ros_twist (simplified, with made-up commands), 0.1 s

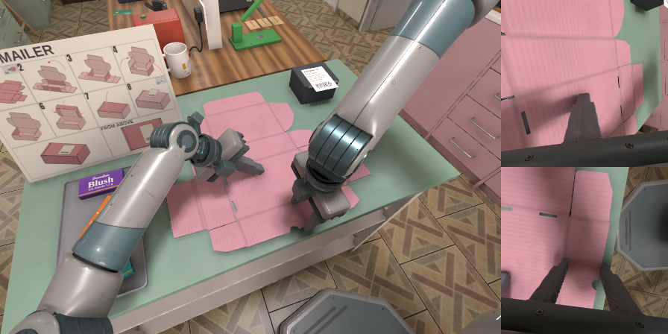R 438 6 22, 6 -2 -100, -97 24 -6, 58. L 601 20 16, -13 -67 -73, -18 -71 68, 0. Base. Camera 305 245 552, 48 -32 -82, -56 -83 0

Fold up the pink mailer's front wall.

right_twist: {linear: {x: 0.034, y: -0.004, z: 0.074}, angular: {x: 0.00, y: 0.00, z: 0.00}}
right_gripper: {position: 0.056}
left_twist: {linear: {x: 0.000, y: 0.000, z: 0.000}, angular: {x: 0.00, y: 0.00, z: 0.00}}
left_gripper: {position: 0.000}
cmd_vel: {linear: {x: 0.000, y: 0.000}, angular: {z: 0.00}}
